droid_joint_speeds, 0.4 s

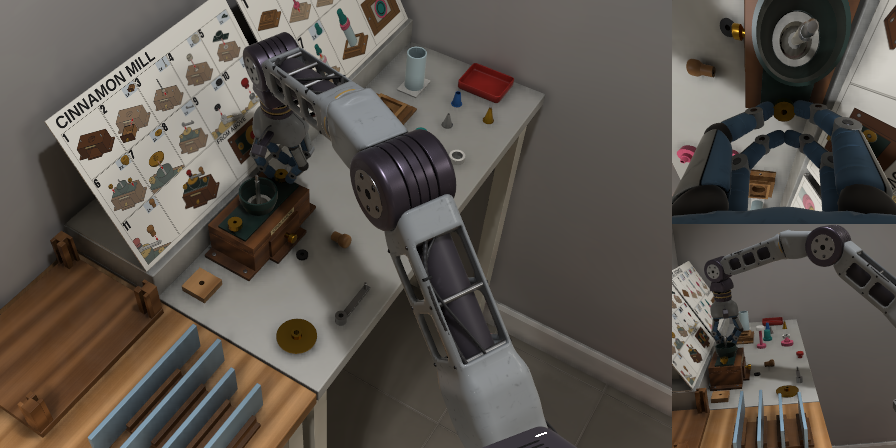R joints 27 43 63 -3 72 -37, 929 -331 99, 1 -7 -100, 98 19 0, 19, tips 18 -17 146, 18 18 146, -18 6 142, -18 -6 143. Torso joints 314. Camera 252 534 1194, 36 -55 -75, -83 -55 1

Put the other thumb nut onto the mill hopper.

[0.00, -0.01, 0.03, -0.03, 0.08, 1.70, 0.97, 0.000, -0.006, 0.005, 0.000, 0.007, 0.003, 0.000, 0.005, 0.005, 0.000, -0.005, 0.005, 0.000]
